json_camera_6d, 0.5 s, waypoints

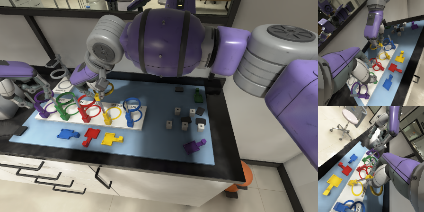R -197 -33 460, 3 49 87, -99 -11 9, 3, tips 16 33 124, 17 58 125, 7 45 64, -10 42 56. L -335 -18 406, 0 66 75, -63 58 -51, 17, tips 15 -24 124, 15 -70 125, 7 -44 74, -10 -41 66. Base. Head 6 49. Camera 497, 0 -66 -75
{"right": {"position": [-0.197, -0.033, 0.460], "rotation": [-0.144, 0.867, -0.478, -0.989, -0.113, 0.094], "gripper": 0.003, "thumb": [0.016, 0.033, 0.124], "index": [0.017, 0.058, 0.125], "middle": [0.007, 0.045, 0.064], "ring": [-0.010, 0.042, 0.056]}, "left": {"position": [-0.335, -0.018, 0.406], "rotation": [0.774, 0.478, -0.415, -0.633, 0.582, -0.511], "gripper": 0.017, "thumb": [0.015, -0.024, 0.124], "index": [0.015, -0.070, 0.125], "middle": [0.007, -0.044, 0.074], "ring": [-0.010, -0.041, 0.066]}, "base": [0.000, 0.000, 0.000], "head": [0.104, 0.853]}

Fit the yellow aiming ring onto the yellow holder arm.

{"right": {"position": [-0.197, -0.026, 0.469], "rotation": [-0.144, 0.867, -0.477, -0.989, -0.113, 0.093], "gripper": 0.000, "thumb": [0.018, 0.049, 0.119], "index": [0.019, 0.042, 0.119], "middle": [0.007, 0.045, 0.064], "ring": [-0.010, 0.042, 0.056]}, "left": {"position": [-0.335, -0.018, 0.406], "rotation": [0.774, 0.478, -0.415, -0.633, 0.582, -0.511], "gripper": 0.017, "thumb": [0.015, -0.024, 0.124], "index": [0.015, -0.069, 0.125], "middle": [0.006, -0.044, 0.074], "ring": [-0.010, -0.041, 0.066]}, "base": [0.000, 0.000, 0.000], "head": [0.102, 0.850]}
